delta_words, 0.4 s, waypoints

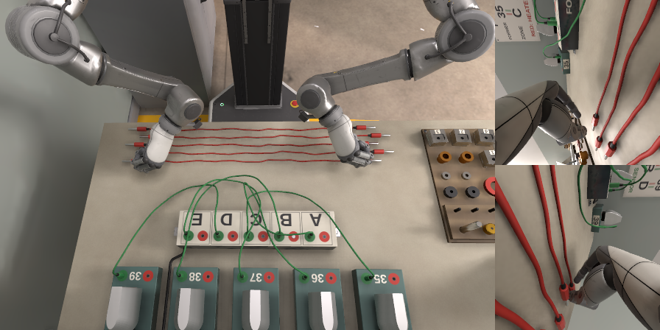R -350 827 380, -82 57 1, -2 0 -100, 8, tips 16 34 135, 17 68 135, 7 47 80, -11 43 71. L 300 797 373, 82 57 -2, 2 0 100, 8, tips 16 -33 134, 17 -68 135, 7 -47 80, -11 -43 72. Base. Camera 844, -3 92 40, 100 4 0

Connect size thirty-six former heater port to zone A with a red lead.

R down 3 near 9 tipaway 0 close 1t500500500i500501500m500500500r500500499 L right 1 down 22 tipaway 1 ccw 1 close 1t500500500i500500500m500499500r500500499 B500500500
